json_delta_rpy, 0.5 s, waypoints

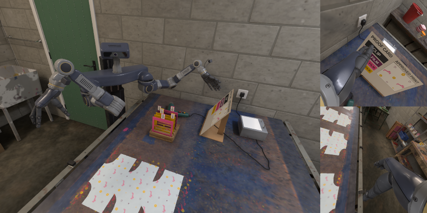R 388 -440 363, 14 6 -99, 12 -99 -5, 96, tips 15 -12 123, 21 106 124, 4 106 125, -13 107 122, -28 104 102. L 408 645 294, 75 -41 -52, -18 -88 43, 30, tips 55 -104 74, 27 -143 97, 5 -154 102, -17 -145 98, -40 -120 89. Base. Camera 1116 -394 790, -69 51 -51, 57 82 5

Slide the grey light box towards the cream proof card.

{"right": {"position": {"x": 0.2, "y": -0.1, "z": -0.1}}, "left": {"position": {"x": 20.8, "y": 88.6, "z": -42.4}, "rotation": {"roll": 1.7, "pitch": 0.4, "yaw": 11.4}, "thumb": {"thumb_x": 0.9, "thumb_y": 0.7, "thumb_z": 0.6}, "index": {"index_x": -0.1, "index_y": 0.0, "index_z": 0.0}, "middle": {"middle_x": 0.1, "middle_y": 0.0, "middle_z": 0.0}, "ring": {"ring_x": -0.1, "ring_y": -0.2, "ring_z": -0.5}, "little": {"little_x": 0.1, "little_y": -1.7, "little_z": -3.2}}, "base": {"forward": 0.0, "left": -0.1, "turn_left": 0.0}}
